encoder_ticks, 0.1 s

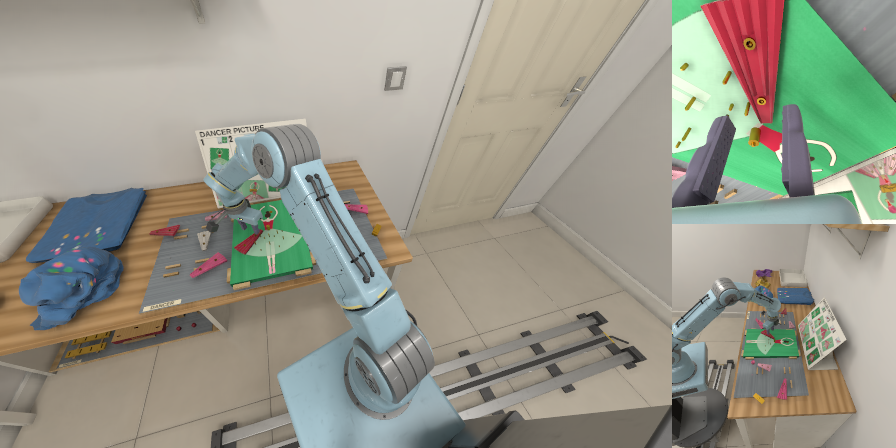R joints -5 46 17 85 -34 61 63, 627 155 78, 0 -2 -100, 78 62 -1, 40. Torso joints 459. Base. Camera 9 146 666, 59 -33 -73, -49 -87 0
1988,2576,2244,3012,1666,2737,2769,40,459,0,0,2048

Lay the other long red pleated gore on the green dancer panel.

2002,2601,2279,2961,1605,2798,2549,58,459,0,0,2048
